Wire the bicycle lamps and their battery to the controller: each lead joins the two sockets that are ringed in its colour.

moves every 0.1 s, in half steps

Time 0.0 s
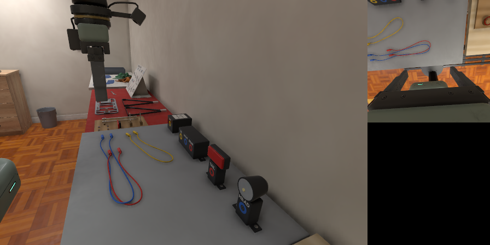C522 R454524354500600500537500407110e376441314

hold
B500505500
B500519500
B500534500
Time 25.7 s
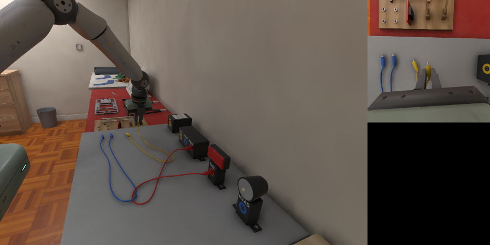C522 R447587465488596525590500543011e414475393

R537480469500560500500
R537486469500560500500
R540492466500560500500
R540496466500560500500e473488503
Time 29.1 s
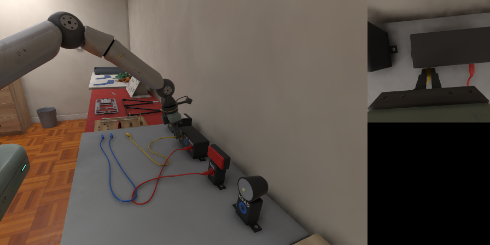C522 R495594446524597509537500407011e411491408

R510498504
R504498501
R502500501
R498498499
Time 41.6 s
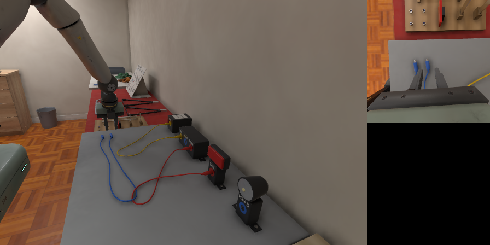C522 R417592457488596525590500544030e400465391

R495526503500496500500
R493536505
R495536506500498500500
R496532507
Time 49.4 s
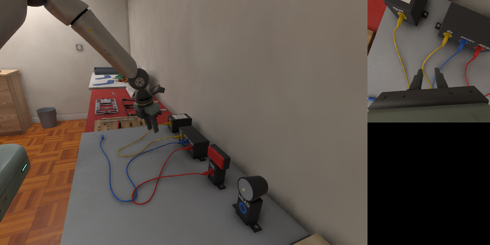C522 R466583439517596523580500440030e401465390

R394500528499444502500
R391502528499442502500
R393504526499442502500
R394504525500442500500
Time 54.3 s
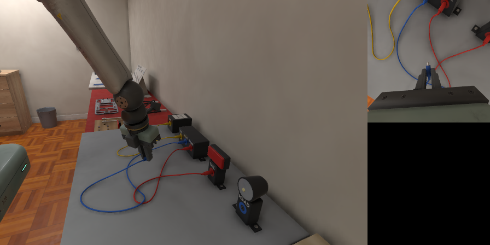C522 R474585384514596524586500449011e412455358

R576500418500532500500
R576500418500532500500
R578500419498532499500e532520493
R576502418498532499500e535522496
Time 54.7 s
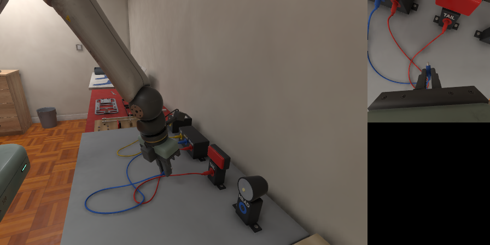C522 R491585365519596520571500430011e420459355

R575502422500532500500e536526495
R574502427500532500500e538528493
R575506432498528499500e542532494
R573508437500526497500e544536495
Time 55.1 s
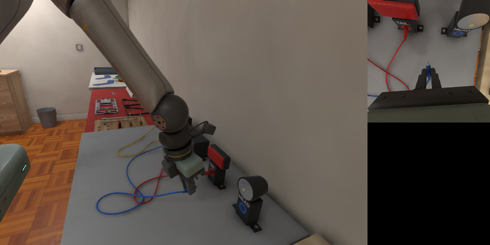C522 R507586349523596515553500415011e429465353

R571512445501524498500
R569516454500522500500
R568524467500518500500
R564528481498514499500
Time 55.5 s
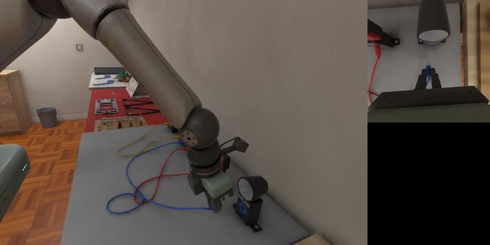C522 R523590340525596511540501408011e439475353

R552528495498508499500
R537524506
R519514506501502498500
hold
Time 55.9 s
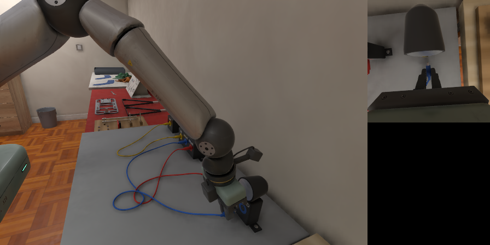C522 R530595341526596511537500407011e445483354

R500498500
hold
R502500501
R509500502
R518500507499498502500
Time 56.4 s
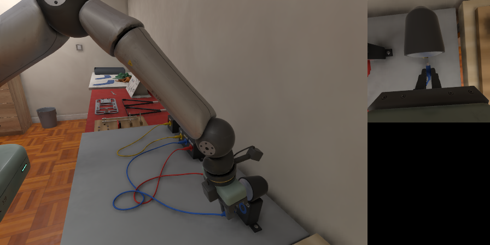C522 R530594341526596511537500407011e445484354

R519500509
R518500507
R515498505
R515498505
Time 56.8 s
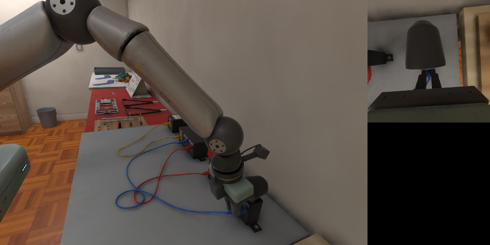C522 R534594343526596510538500407011e447487355

R513500506
R518498507
R522498508
R523498510
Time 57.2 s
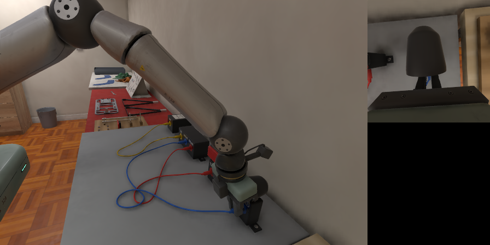C522 R536594343524597510538500407011e448489355

R522498508
hold
hold
R510498504
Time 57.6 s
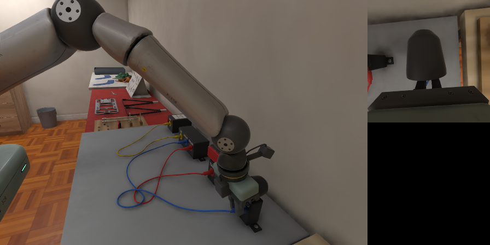C522 R536594344523597510538501407011e448489355

R504500501
R501500498
R498500499
hold
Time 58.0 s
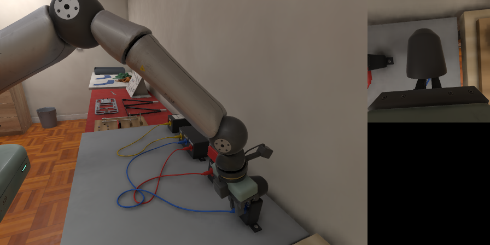C522 R536594344526596510538500407011e448488355

hold
R498500499500500500519
hold
hold
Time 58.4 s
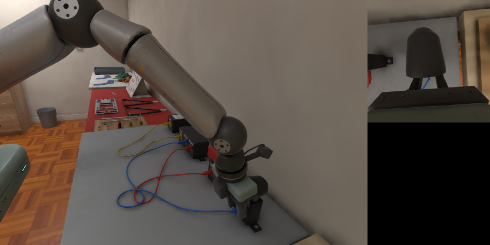C522 R536594343526596510538500407030e448488355

hold
R496488499
R488470495
R478454492500500500506
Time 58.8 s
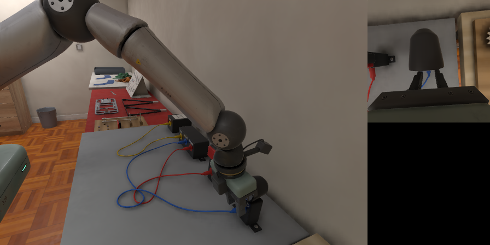C522 R534590343526596510538500407031e446485355

R469446487e468456504
R463440484500500500512
R458438485
R452438479500500500515
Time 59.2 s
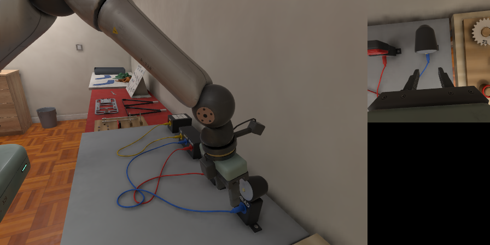C522 R526576339526596510537500407061e438474354

R449438480
R456446483500500503507
R466462487
R481478491
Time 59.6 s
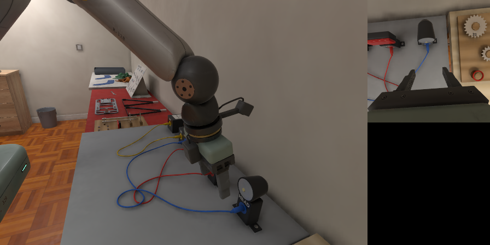C522 R517566336526596511537500407070e428464352

R490490496500500500500
hold
hold
hold
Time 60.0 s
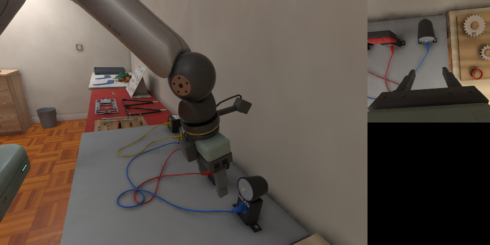C522 R516565335526596511537500407070e427463352

hold
hold
hold
hold
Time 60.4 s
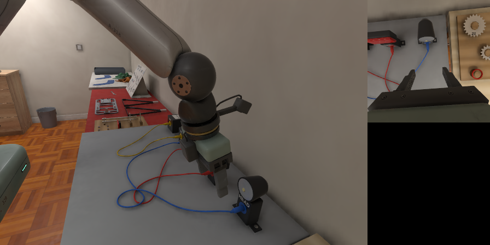C522 R516565335526596511537500407070e427463352

done
